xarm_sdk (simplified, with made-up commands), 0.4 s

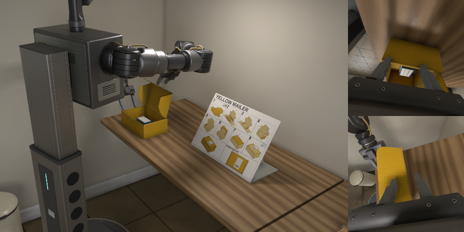R 606 14 261, 10 61 -78, 96 -26 -8, 44. L 508 184 91, -14 -51 -85, 97 -26 0, 70. Base. Camera -841 -1187 887, 73 56 -41, 62 -79 3
right.set_servo_cartesian([605.9, 14.3, 261.2, -174.0, -38.0, 71.0])
right.set_gripper_position(338)
left.set_servo_cartesian([507.7, 183.7, 91.5, -179.8, 31.9, 75.2])
left.set_gripper_position(540)
base.move(0.0, 0.0, 0.0)

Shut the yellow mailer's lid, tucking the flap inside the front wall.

right.set_servo_cartesian([561.5, 27.8, 237.9, -175.2, -38.0, 71.7])
left.set_servo_cartesian([507.5, 182.6, 79.5, -179.9, 31.0, 75.1])
base.move(0.1, 0.0, 0.0)
